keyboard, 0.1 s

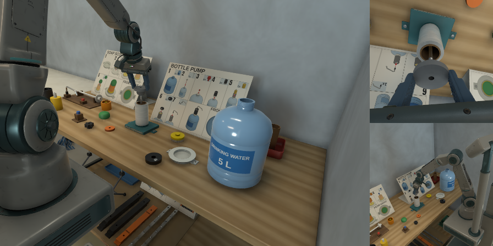R -173 237 855, 11 94 33, -96 0 29, 53. Base. Camera 429, 2 42 91, 100 -5 0

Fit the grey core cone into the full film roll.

> f5 x10
